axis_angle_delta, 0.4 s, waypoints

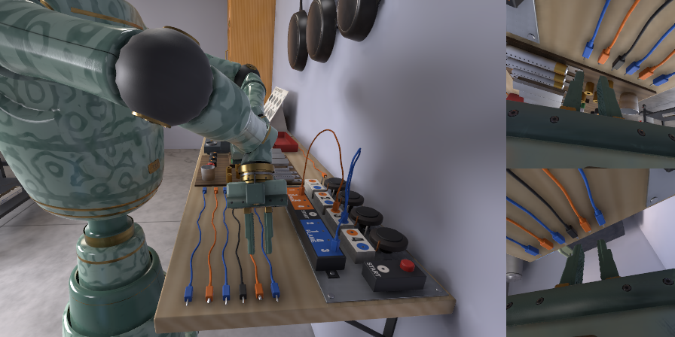R 436 -199 902, 12 -51 -85, 99 2 13, 21. L 366 198 897, -9 50 -86, -94 -32 -8, 21. Base. Camera 462 -630 1214, -9 93 -34, 99 11 3

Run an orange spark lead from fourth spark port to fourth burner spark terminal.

right position: 0.3 -2.4 -4.3; rotation: -0.89 0.21 0.40 23.3
left position: -1.7 0.7 -4.0; rotation: 0.86 0.44 -0.25 22.0
base: 0.0 0.0 0.0
